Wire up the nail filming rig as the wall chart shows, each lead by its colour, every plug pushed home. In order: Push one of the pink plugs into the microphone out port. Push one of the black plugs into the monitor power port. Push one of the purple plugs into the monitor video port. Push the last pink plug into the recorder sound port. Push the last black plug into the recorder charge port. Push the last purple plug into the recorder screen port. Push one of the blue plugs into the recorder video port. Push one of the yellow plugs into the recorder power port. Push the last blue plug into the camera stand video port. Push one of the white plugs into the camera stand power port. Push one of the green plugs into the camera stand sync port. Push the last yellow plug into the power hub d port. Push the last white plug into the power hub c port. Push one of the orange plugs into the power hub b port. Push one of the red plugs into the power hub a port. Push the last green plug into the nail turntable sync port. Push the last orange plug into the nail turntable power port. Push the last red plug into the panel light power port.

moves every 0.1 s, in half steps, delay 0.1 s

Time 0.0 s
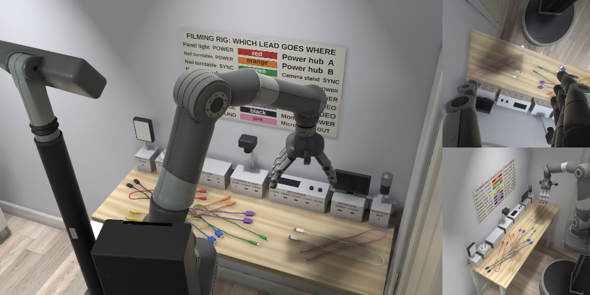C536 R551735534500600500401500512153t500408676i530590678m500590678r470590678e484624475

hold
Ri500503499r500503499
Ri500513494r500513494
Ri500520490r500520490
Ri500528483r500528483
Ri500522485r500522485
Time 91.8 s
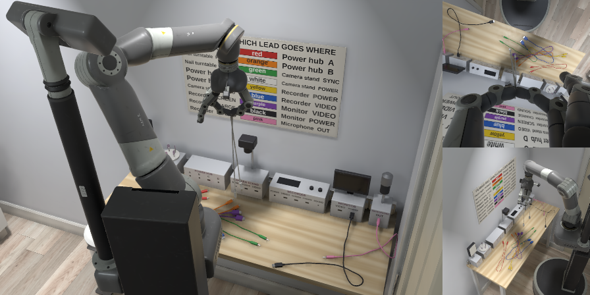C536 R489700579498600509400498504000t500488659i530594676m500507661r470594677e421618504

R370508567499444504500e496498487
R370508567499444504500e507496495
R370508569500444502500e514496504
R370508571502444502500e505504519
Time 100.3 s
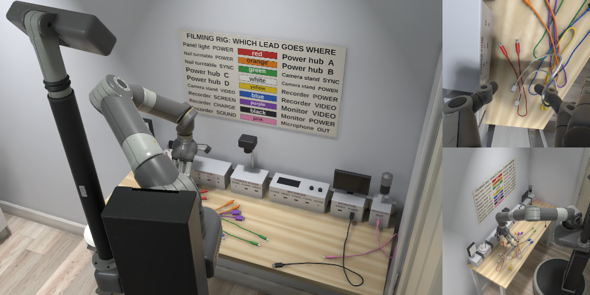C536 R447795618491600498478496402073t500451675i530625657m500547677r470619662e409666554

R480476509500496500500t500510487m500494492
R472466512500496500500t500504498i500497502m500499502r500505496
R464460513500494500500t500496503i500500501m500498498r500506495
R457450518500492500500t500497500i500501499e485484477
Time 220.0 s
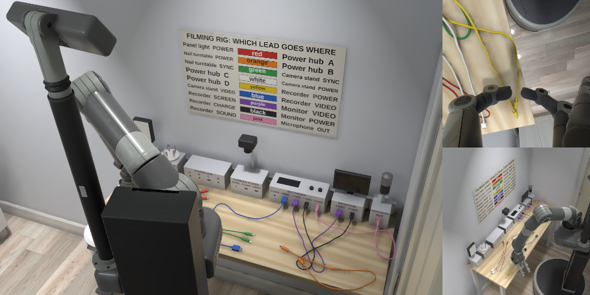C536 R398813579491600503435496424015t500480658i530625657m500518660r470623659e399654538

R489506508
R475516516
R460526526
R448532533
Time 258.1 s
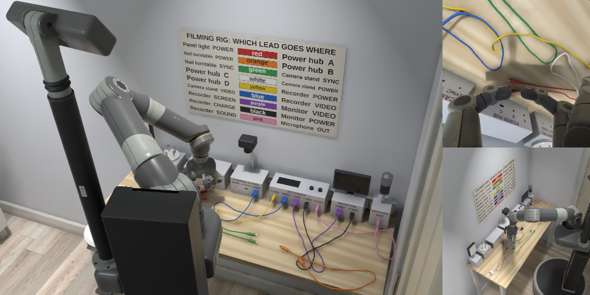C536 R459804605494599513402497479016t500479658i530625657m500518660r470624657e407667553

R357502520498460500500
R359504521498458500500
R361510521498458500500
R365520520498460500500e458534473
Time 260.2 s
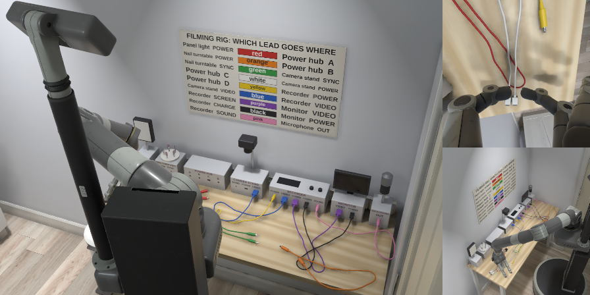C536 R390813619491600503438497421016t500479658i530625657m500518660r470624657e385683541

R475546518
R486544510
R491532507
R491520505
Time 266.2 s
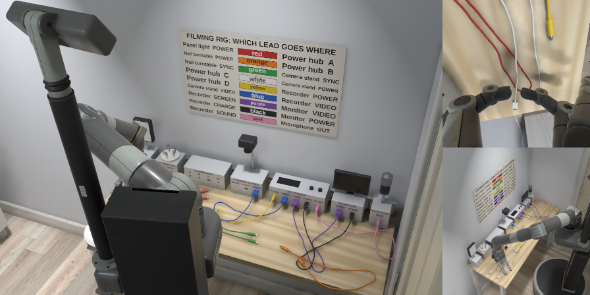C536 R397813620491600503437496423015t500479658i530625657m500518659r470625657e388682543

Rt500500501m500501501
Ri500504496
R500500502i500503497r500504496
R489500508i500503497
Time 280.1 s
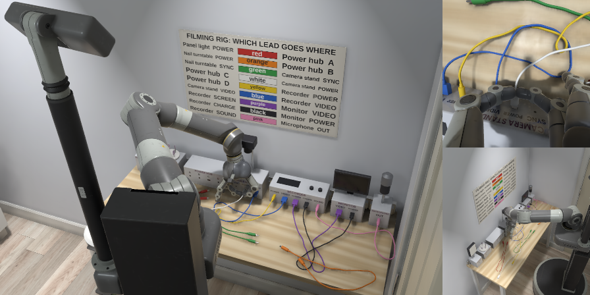C536 R503815605513599492406515532000t500488659i530598675m500508661r470597675e425690570

R504498527
R501498520
R498500510502498502500i500499501r500498501
R494500499
R494498489500498498500
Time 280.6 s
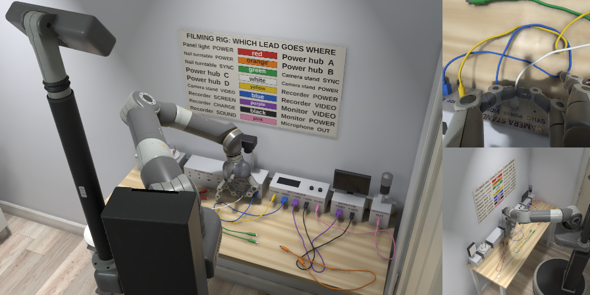C536 R503815605513599493406515532000t500487659i530595676m500508661r470596675e425689570

R493496483497498493500e471508489
R497496483495500491500t500507495i500499500m500489493
R500496488496500489500t500506496m500491494
hold
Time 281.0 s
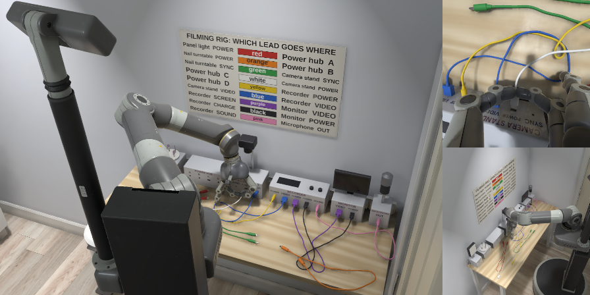C536 R502814602517598492407519531000t500488659i530594677m500508661r470595676e420690568

R500498498
hold
R500500498
Rt500507496m500490494
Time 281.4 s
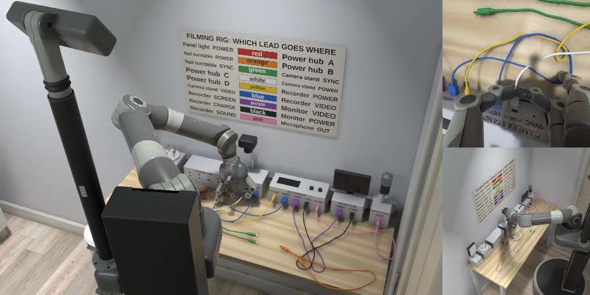C536 R502813601520598491407522531000t500488659i530594676m500508661r470595676e418690567

R500500500500500498500m500489494
hold
hold
R497494493500500502500m500488493
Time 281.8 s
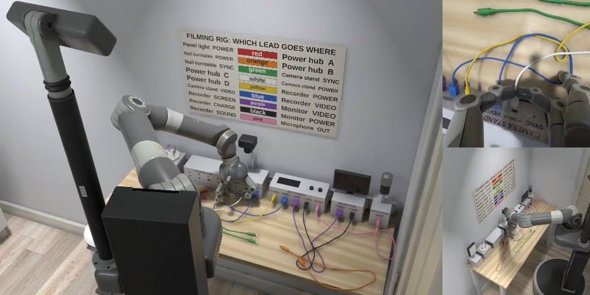C536 R502814601521597491408522531000t500488659i530594676m500508661r470595676e417691567

R495488483501502504500t500508495
R491478468503506509500
R487470455504514511500
R483466439506528511500m500487493
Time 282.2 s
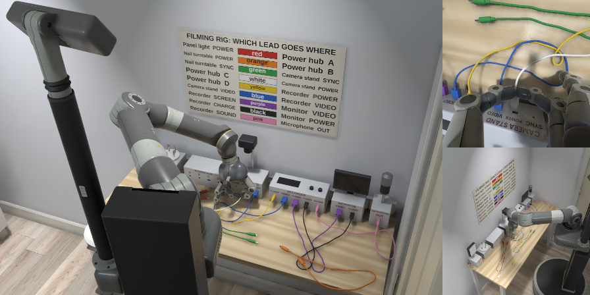C536 R501811598517598491408519533000t500488659i530594676m500508661r470595676e417686566

R481468426508540511500t500509495m500486492
R480476420506548511500t500509494m500486491
R480488418507552509500t500510493m500484490e508458487
R478506418505552509500e511474494
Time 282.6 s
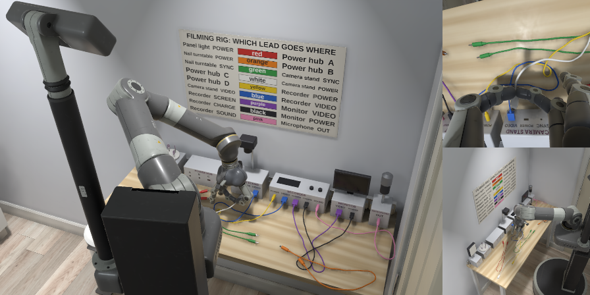C536 R496804582507600494420509559000t500487659i530594676m500508661r470595676e419672563

R476522417503550509500e520484503
R480530418503548509500e529492511
R481534416505546509500e536498514
R480534420505542507500e536504516
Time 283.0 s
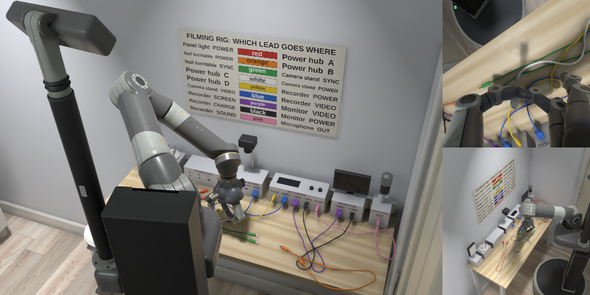C536 R491809562499600498452501588000t500488659i530594676m500508661r470595676e425668564

R481530428503538507500e534510517
R488520448503528505500e526512514
R493512469502516502500
R494506485500508502500
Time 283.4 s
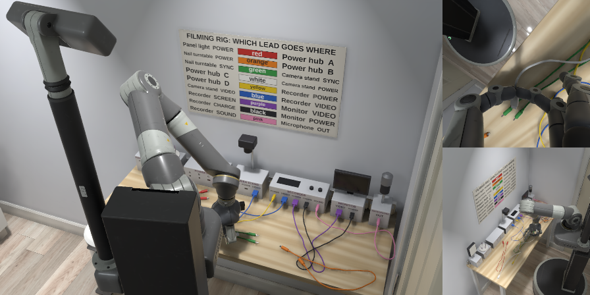C536 R487814549495600502474497597000t500488659i530594676m500508661r470595676e430670566

R499504494
hold
R500500500
hold
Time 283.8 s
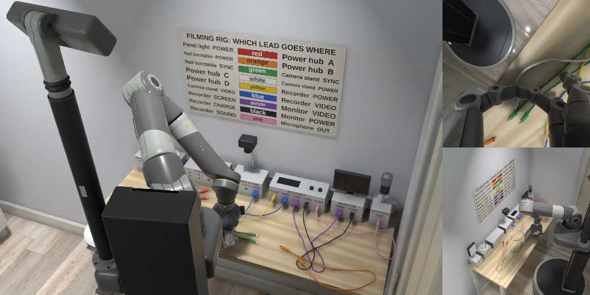C536 R487816547494600502478497597000t500487659i530594676m500508661r470595676e431670567

hold
hold
R500510500t500508495m500488493
R500522500t500507496m500490494
R500526500t500506496m500492495
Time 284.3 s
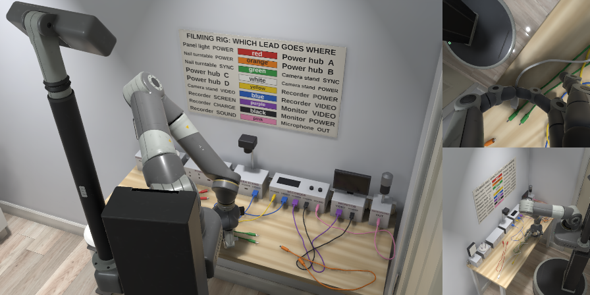C536 R486817547494600502478497597000t500487659i530594676m500508661r470595676e431671567

R500524500t500505497m500493496
R500522502t500504497i500502499m500494496r500501499
R500520502t500504498i500505498m500494497r500504498
R499516506i500507497m500495497r500506497
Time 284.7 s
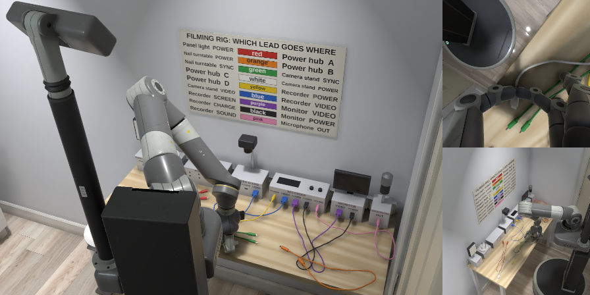C536 R486822547494600503478496597000t500487659i530595676m500508661r470596675e432676569

R498516512498502500500t500503498i500509496r500508497e493514503
R496514512i500508496r500507497
R496512510i500507496r500505497
R496510512i500505497m500496498r500503498
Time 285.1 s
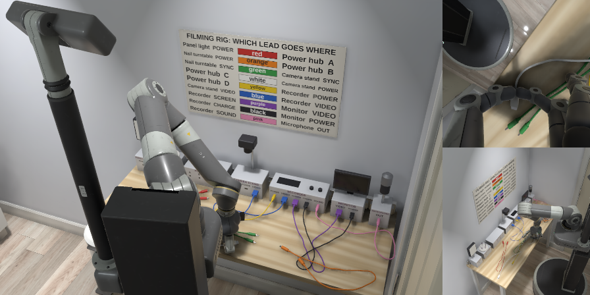C536 R486824549494600504479495598000t500487658i530605671m500508660r470607670e432678570

R496510516i500505497r500503498
R494506513r500502499
R494504511i500503498
R497506508r500501500
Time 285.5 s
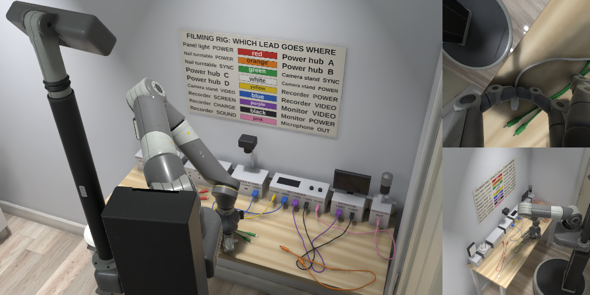C536 R486824551495600504479495598000t500487658i530610668m500508660r470612667e432678570

hold
Ri500501499
R499504504i500501499r500500499
Rt500504498i500502499m500495497r500501499
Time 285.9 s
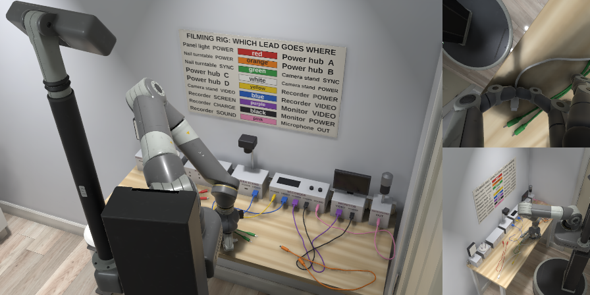C536 R485824551495600503479496598000t500487658i530611667m500508660r470614666e432678570

Rm500494497r500500499
hold
Rr500499501
R500502502i500500499
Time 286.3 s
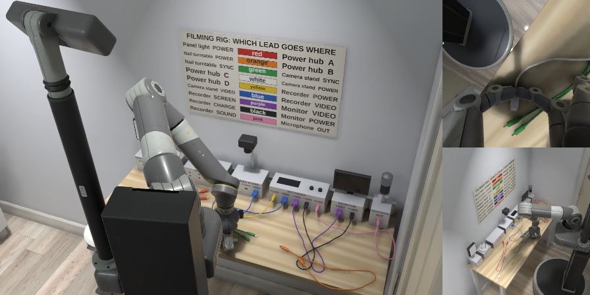C536 R485824551495600503479496598000t500487658i530613666m500508660r470614665e432678569

R500496502i500501499r500499501
R498486502500498498500i500501499
R498466500502500490500t500505498m500493497e465472476
R498452500502502484500t500505497i500496503m500493496r500497502e441462465
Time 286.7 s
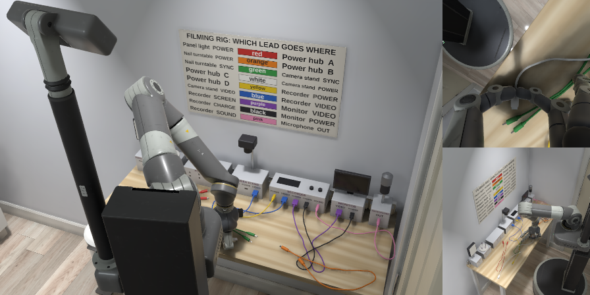C536 R485822552496600503478496597000t500487658i530614665m500508661r470613666e431676569

R496458497502500484500t500506497i500492505m500492496r500492505e445468465
R498474500502500486500i500492505m500491495r500492505e460478472
R502486500i500492505r500492505e476488484
R500494500501500496500t500505497i500492505m500492496r500492505e489496492
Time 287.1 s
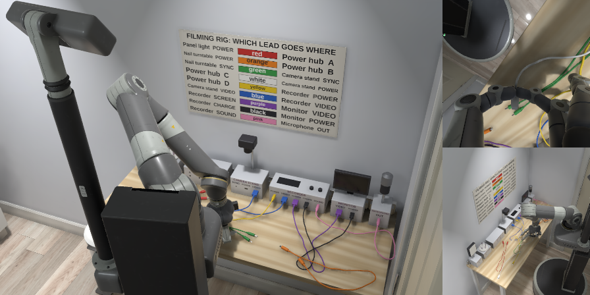C536 R485814552507600505478497598000t500487659i530607670m500508661r470606671e420669562

R500498500i500492504r500492504
Ri500494503
hold
Ri500496502r500497501
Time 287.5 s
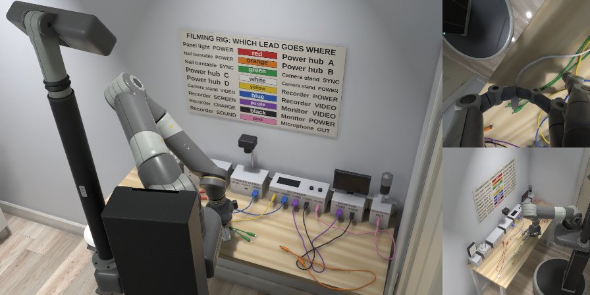C536 R485814552508600505478497598000t500487659i530598675m500508661r470597675e419668561

hold
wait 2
R500498500
R501488506500496500500
R506478515500490500500
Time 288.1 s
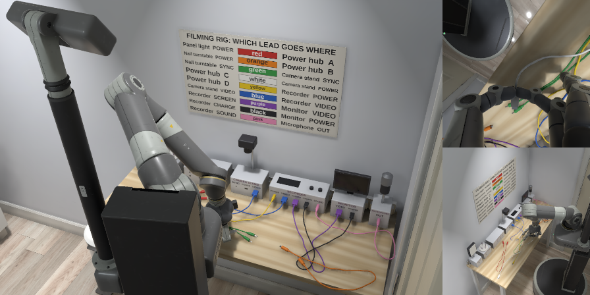C536 R485813552508600505478497597000t500487659i530595676m500508661r470595676e419668561

R511468532498478502500
R517466549493466503500t500506497m500491495e505476491
R524470570491454503500t500507496m500490494e503492496
R528480583490444500500m500489493e503510507
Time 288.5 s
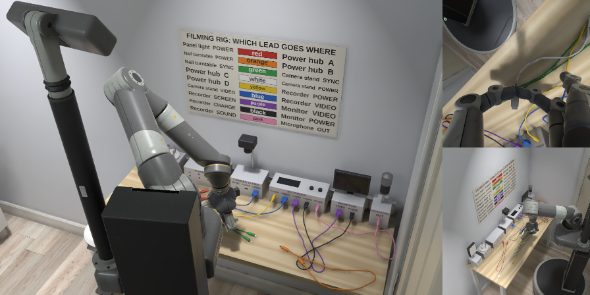C536 R489806563505600503453500588000t500488659i530595676m500508661r470594676e420663559

R530490592488440498500t500508495m500487492e502526514
R530498594488438498500t500509494m500486491e503538521
R528508591490440498500t500510494m500485490e504548525
R527516587490444496500e508552526
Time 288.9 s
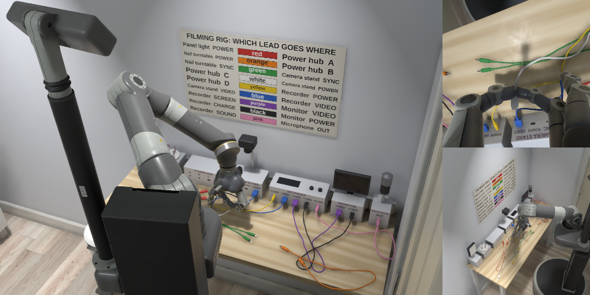C536 R495805580506600497422506562000t500488659i530595676m500508661r470594676e421668561

R524526579493454495500e510552524
R520530568497466495500e515552523
R517530549500480498500
R511524534502492500500
